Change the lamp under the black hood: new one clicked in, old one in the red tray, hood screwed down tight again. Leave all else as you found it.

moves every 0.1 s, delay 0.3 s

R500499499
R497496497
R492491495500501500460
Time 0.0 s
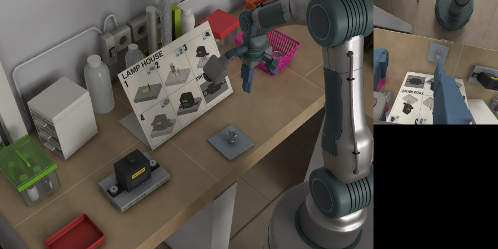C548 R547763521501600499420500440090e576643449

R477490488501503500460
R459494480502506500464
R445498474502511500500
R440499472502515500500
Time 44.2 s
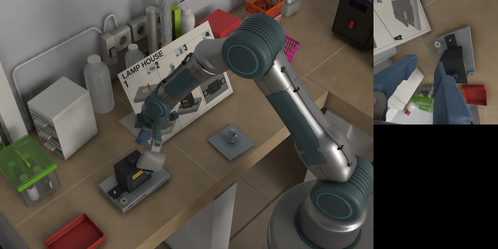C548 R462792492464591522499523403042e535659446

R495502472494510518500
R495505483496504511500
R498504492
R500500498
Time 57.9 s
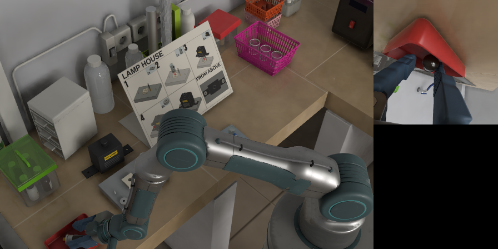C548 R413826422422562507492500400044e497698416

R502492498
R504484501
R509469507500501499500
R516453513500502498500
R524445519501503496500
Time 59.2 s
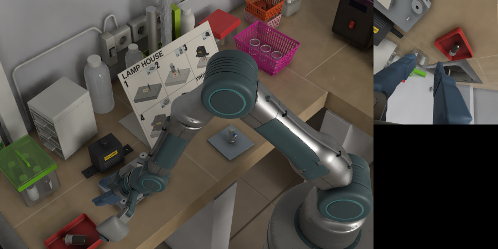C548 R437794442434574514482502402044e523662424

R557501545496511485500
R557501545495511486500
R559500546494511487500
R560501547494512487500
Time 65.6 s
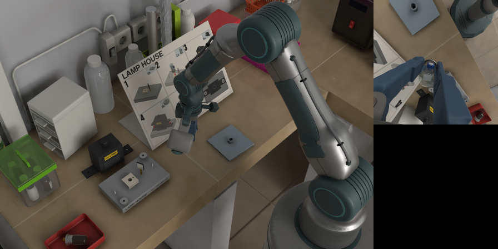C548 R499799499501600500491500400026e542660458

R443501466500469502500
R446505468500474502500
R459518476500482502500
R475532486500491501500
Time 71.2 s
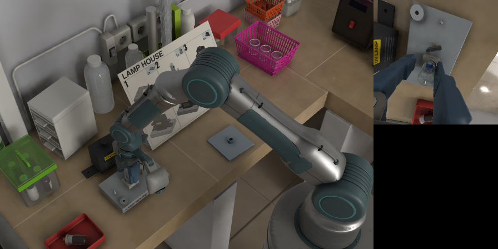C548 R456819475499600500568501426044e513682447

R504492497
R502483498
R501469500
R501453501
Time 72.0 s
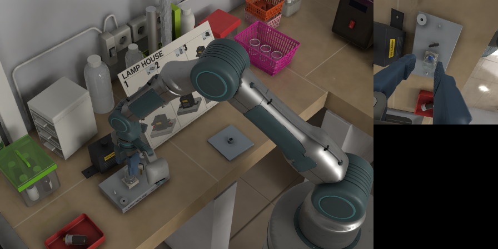C548 R456804474498600501567502426044e518674445

R485493517501535527500
R485495517499534528500
R484495519497533529500
R482496519495531530500
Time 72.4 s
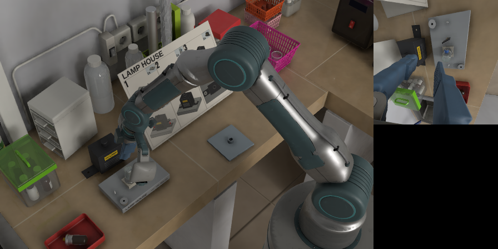C548 R450794481470594514525522406041e527664443

R480498521494528530500
R477503523493524529500
R480510520495517522500
R486515513498508511500
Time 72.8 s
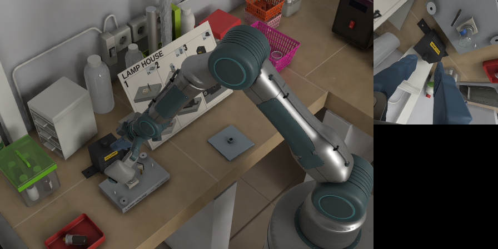C548 R442793489444577530470515406041e527664444

R493513506
R498506502
R501501500
hold
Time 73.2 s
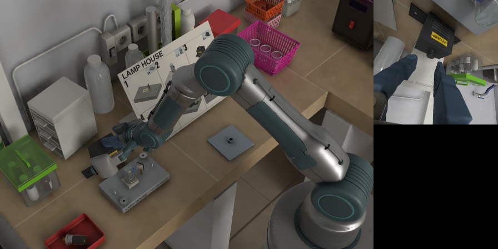C548 R434798496434565538450500414041e520673448

hold
hold
hold
R497503503
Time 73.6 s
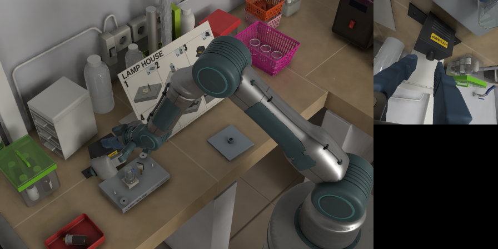C548 R433799497434564538450500413041e519675449

R492508506
R487513509
R486515510
R490511510
R495506507
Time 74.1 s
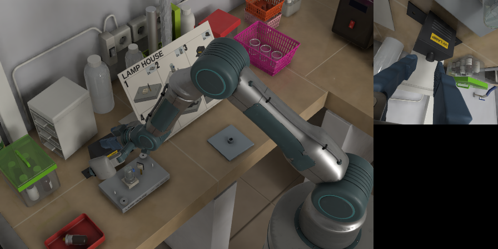C548 R431801498434564538450500413041e517678450

R500501503
hold
R501498500
R501498500500500500460
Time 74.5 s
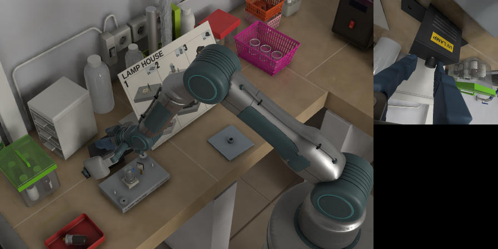C548 R427807502434565538450500413041e514684452

hold
hold
hold
hold
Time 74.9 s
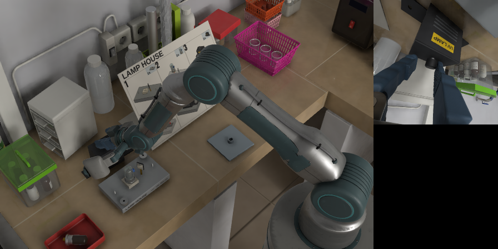C548 R426807502434564538450500413038e514685453

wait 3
R501497500
R501494500
R501486500
R501476500
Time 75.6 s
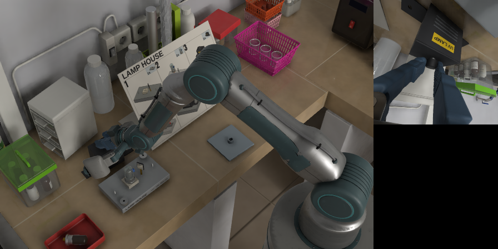C548 R427807502434565538450500413023e514685453

R502460500
R503445498
R509440492
R517445484500499501500
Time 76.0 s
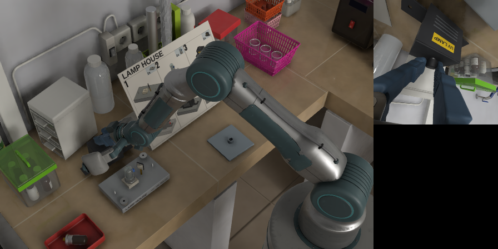C548 R426800502434565538450500413023e516681452

R529463472500497501500
R539481463500496500500
R543494458501496500500
R542501460500497500500
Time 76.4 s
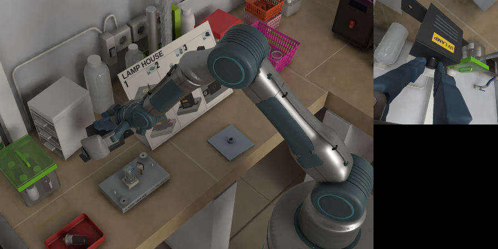C548 R431777498433564538451500413023e527665445

R532514470
R519525482500499499500
R508534493
R504535497
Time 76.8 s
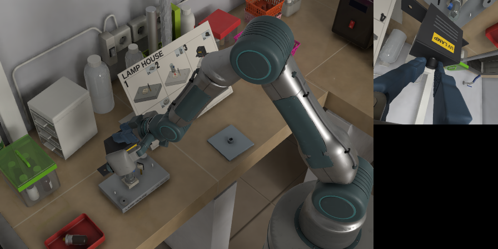C548 R448776481431564534455500411023e537654437

R503530499
R503522499
R503511499
hold
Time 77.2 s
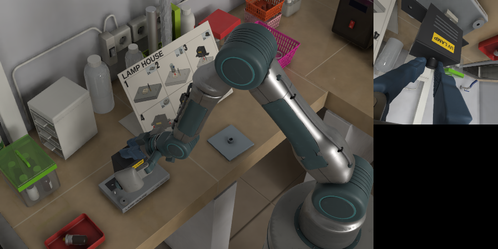C548 R451790478431564534456500410023e530660439

hold
hold
R501498500
hold
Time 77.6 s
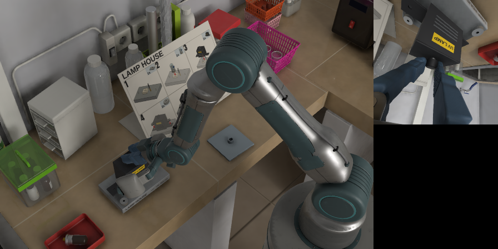C548 R451795478431564534456500410023e526664441

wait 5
R502500500500499500500
R502502499
R502502500500499501500
R501502499
R502503500
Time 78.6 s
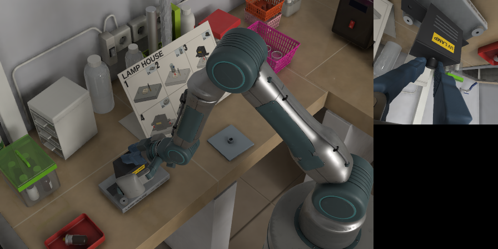C548 R451795478431565534456500410023e526665442

R502503500
R501504500
R501504500
R502504500
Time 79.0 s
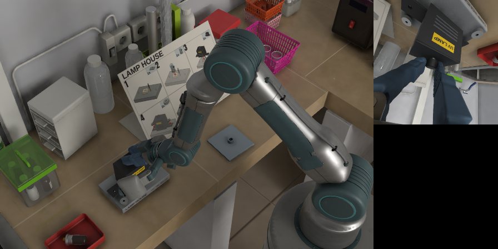C548 R451797478431564533457500410023e525666443

R502503500
hold
hold
R501501499500500499513
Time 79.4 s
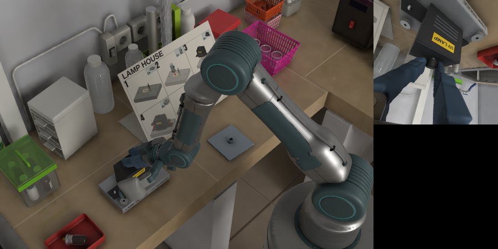C548 R451800478431564533457500410023e523668443

hold
hold
hold
hold
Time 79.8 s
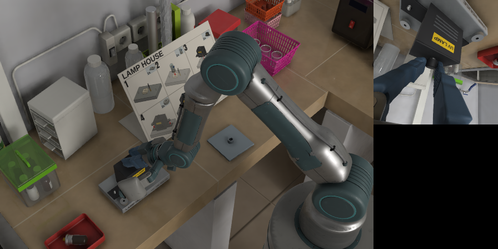C548 R451800478431565533457500410027e523668444

R501498498
R501493498
R501485499
R505479507503497495500
R511476519508491485500
R514481525509488479500
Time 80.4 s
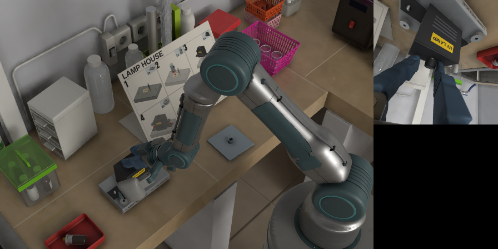C548 R451799477431565533457500410036e523668443

R513490523507487479500
R511498518505487480500
R511501517504486479500
R512504518502482476500
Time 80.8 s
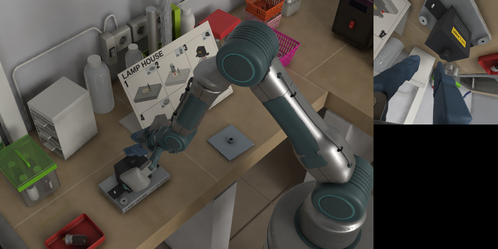C548 R454791484440573532468515406036e532660442

R514507519499477473500
R514512519496474472500
R513516515493472474500
R511523509490472476500
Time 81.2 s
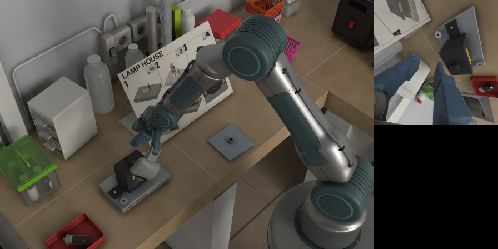C548 R459792491459588525498526404036e534659445

R509528504488473478500
R507536502488476482500
R506540501489481487500
R505534500493489492500
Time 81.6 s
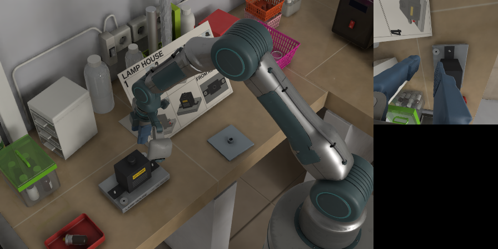C548 R463799498489599504544509410036e528670455

R503523499
R502511499
hold
hold
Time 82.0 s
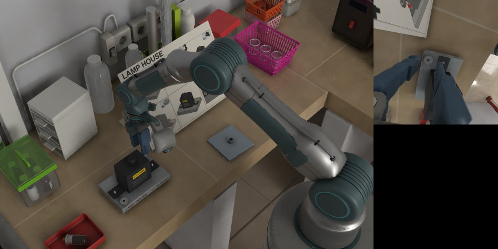C548 R465815499511599488566484427036e518689463

hold
hold
hold
hold
hold
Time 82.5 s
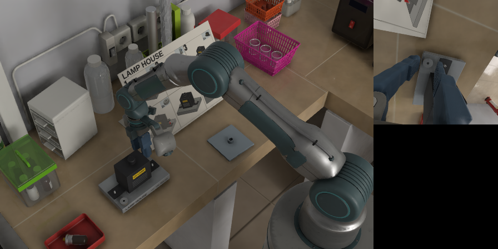C548 R466818499511599489566484427036e517691464

R501506499
R501513499
R500515501
R499511502
R501505501
hold
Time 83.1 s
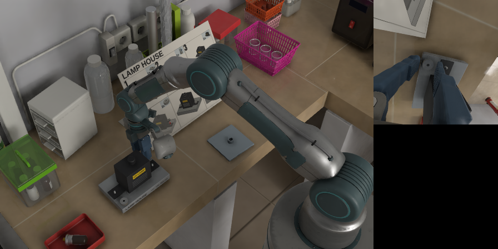C548 R465822499511599489566484427036e516693464

R501498500
R501499500500500501464
hold
R502498500500500500500
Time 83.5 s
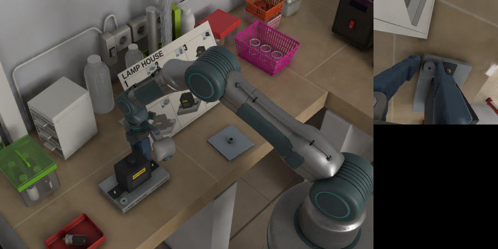C548 R465824499511599489566484427036e515696465

hold
hold
hold
hold
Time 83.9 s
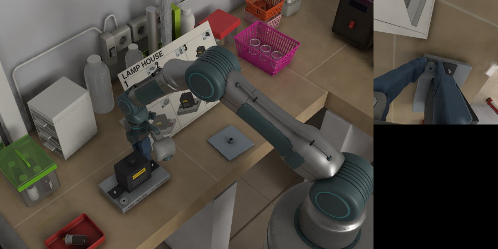C548 R465824499511599488566484427022e515696465

hold
R501492499
R503486497
R512486487
R521492477
R520496478
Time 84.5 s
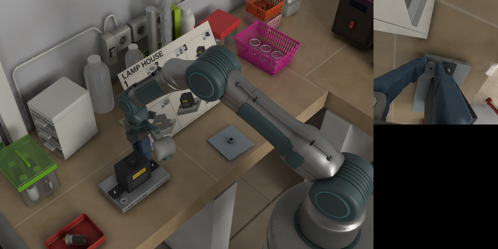C548 R465822499510599489566485427022e516695465

R515499485
R508500493
hold
R501499500
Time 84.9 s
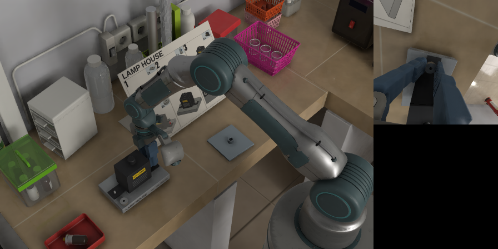C548 R472820491510599489566485427022e518686461

hold
hold
hold
hold
R501499501
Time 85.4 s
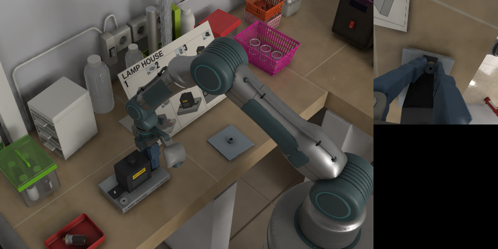C548 R473820490511599488566484427022e518686461

R501501501
R501502501
R502502500
R502502500
R501502500500500500510
R501501500500500500506
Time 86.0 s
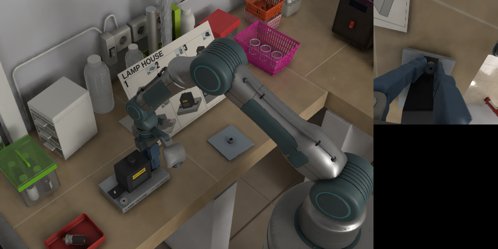C548 R473821491511599488566484427022e518686461

hold
hold
R501499499
R499498494
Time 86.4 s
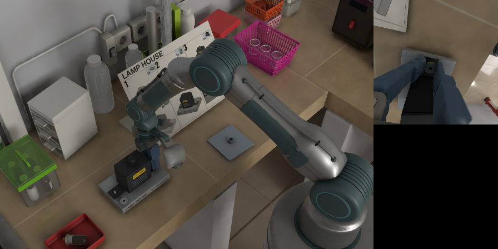C548 R473822491511599488566484427030e518687462

R500497490
R510497500
R519498513
R515499516
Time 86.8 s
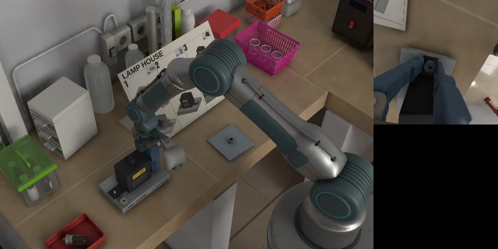C548 R472822489511599488566484427028e518687461

R503499509
R487499494
R481499483
R487499483
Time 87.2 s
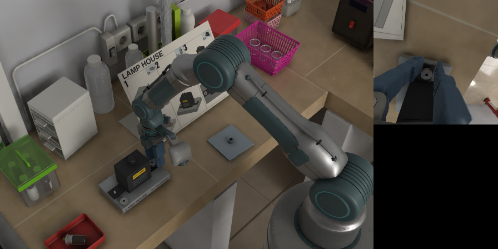C548 R477822493510599488566484427028e520686463

R500499491
R515499505
R522498516
R516499516
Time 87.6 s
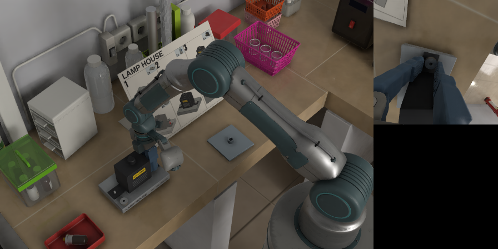C548 R471822488511599489566484427028e517687460

R503499508
R487499495
R481499484
R486499484
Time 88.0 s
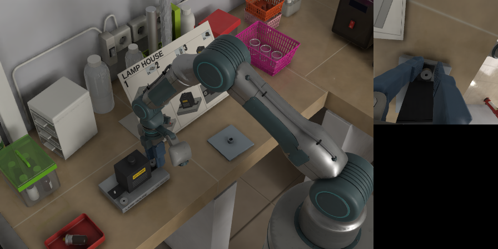C548 R477822493510599488566484427028e520686463

R500499490
R515498504
R523498516
R516499516
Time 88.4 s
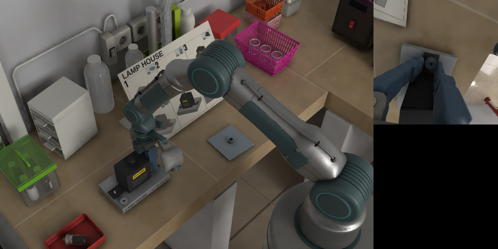C548 R471822488511599489566484427028e517687460

R503499509
R487499495
R481499483
R486499484
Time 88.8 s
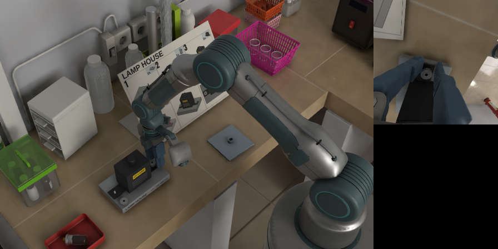C548 R477822493510599488566485427028e520686463

R501499491
R516498505
R522498516
R516499516
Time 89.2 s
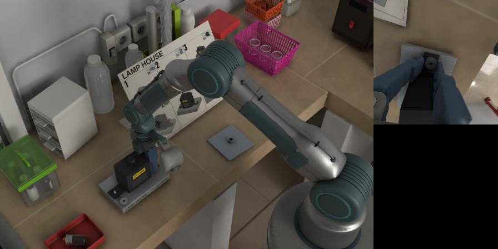C548 R471822488511599489566484427028e517687460

R503499508
R487499494
R481499484
R488499487
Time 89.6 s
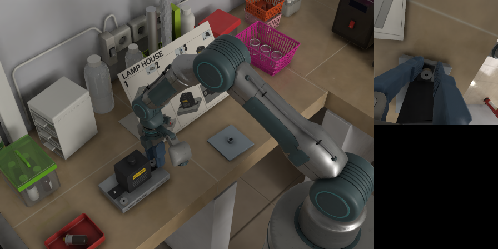C548 R477822493510599488566484427028e520686463

R500499495
hold
hold
hold
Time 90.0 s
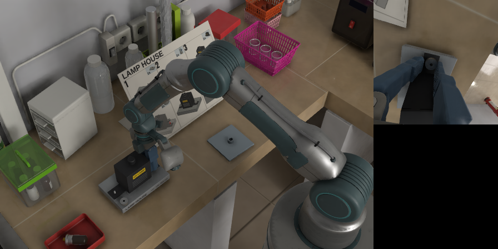C548 R471823489511599489566484427028e517688461

hold
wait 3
R501498496
R502498495
R511499505
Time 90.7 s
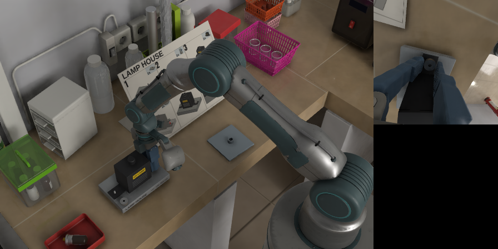C548 R472822489511599488566484427028e517687461

R520499515
R516499516
R503499509
R487499495
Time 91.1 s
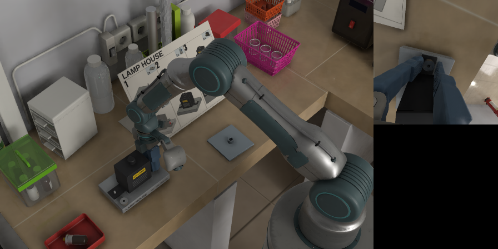C548 R474822490510599489567485427029e518686461

R481499484
R487499483
R500499491
R515499505
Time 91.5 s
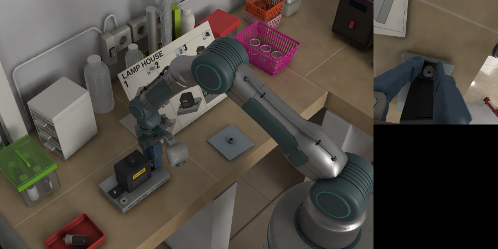C548 R474822491511599488566484427028e519687463

R522498516
R516499516
R502499509
R487499495
